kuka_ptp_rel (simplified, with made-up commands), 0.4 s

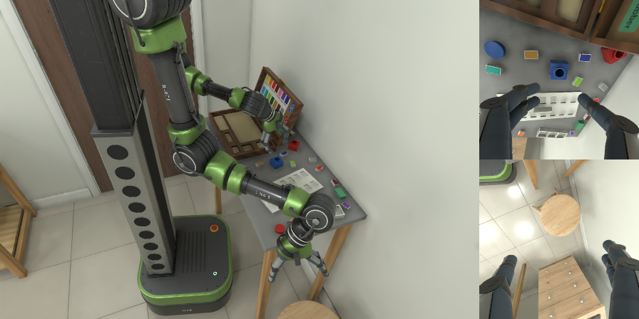R joints 31 3 85 -22 -108 -31, 399 -466 911, 20 -16 -97, 98 2 20, 126, tips 0 -75 146, 12 74 147, -12 74 147. L joints -33 -14 100 -44 -57 -102, 433 72 921, 22 -10 -97, 89 43 16, 57, tips 0 37 145, 12 -37 146, -12 -37 146. Torso joints 820. Base. Camera 192 -831 1700, 7 73 -68, 100 -8 2

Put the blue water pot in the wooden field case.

R: PTP_REL {A1 -0.01, A2 -0.10, A3 0.59, A4 -0.05, A5 -0.45, A6 -0.18}
L: PTP_REL {A1 -0.03, A2 -0.14, A3 0.61, A4 0.19, A5 -0.36, A6 -0.36}
L: GRIP(57.4)
SET_torso({t1 -19.3})
